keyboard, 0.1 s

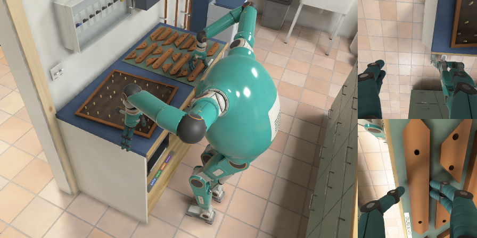R 193 1176 1603, -1 100 0, -90 -1 43, 50, tips 0 -34 145, 12 33 147, -12 33 147. L -124 985 856, 0 100 1, 43 -1 90, 126, tips 0 75 145, 12 -74 147, -12 -74 147. Base. Camera 1209, 4 71 70, 100 -6 0

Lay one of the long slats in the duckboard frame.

R> d1 f2 s1
